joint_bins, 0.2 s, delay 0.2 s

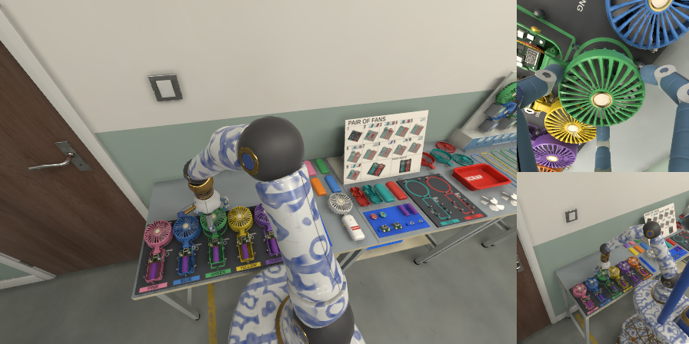R joints -19 28 15 110 -12 42 40, 454 221 78, 2 0 -100, 100 0 2, 90, tips 0 -54 147, 44 25 147, -46 27 146. Torso joints 503. Base. Camera 41 135 730, 67 -14 -73, -20 -98 0

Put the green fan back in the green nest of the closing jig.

127 133 126 129 126 122 129 134 128 128 128 128 128 128 128 128 128 128 128 128 128
